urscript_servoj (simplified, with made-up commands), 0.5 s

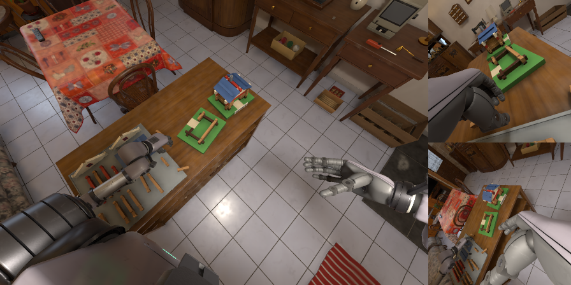R joints -35 128 120 11 36 167, 399 -174 427, -50 80 -33, 77 24 -59, 96, tips 15 -12 123, 26 105 124, 5 106 125, -16 106 122, -40 102 103. L joints -38 35 122 13 -41 21, 317 376 79, 7 1 -100, -99 7 -7, 24, tips 15 -27 124, 22 -66 126, 5 -66 126, -11 -40 66, -27 -38 59. Torso joints 770. Base. Head 30 69. Camera 208 28 837, 31 18 -93, 50 -87 0
right: servoj([-0.6124, 2.2351, 2.0973, 0.1998, 0.6248, 2.9181])
right: rq_move(0)
right: set_thumb([0.015, -0.012, 0.123])
right: set_index([0.026, 0.105, 0.124])
right: set_middle([0.005, 0.106, 0.125])
right: set_ring([-0.016, 0.106, 0.122])
right: set_little([-0.040, 0.102, 0.103])
left: servoj([-0.6596, 0.6061, 2.1320, 0.2182, -0.7131, 0.3705])
left: rq_move(191)
left: set_thumb([0.015, -0.027, 0.124])
left: set_index([0.022, -0.066, 0.126])
left: set_middle([0.005, -0.066, 0.126])
left: set_ring([-0.011, -0.040, 0.066])
left: set_little([-0.027, -0.038, 0.059])
set_torso([0.770])
set_base([0.000, 0.000, 0.0000])
set_head([0.5212, 1.1990])

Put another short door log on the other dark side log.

right: servoj([-0.6135, 2.2370, 2.0981, 0.2038, 0.6245, 2.9144])
left: servoj([-0.8900, 0.8036, 2.0827, 0.3164, -0.3854, 0.3024])
left: rq_move(190)
left: set_thumb([0.015, -0.027, 0.125])
left: set_ring([-0.012, -0.040, 0.065])
set_base([0.000, 0.000, -0.0001])
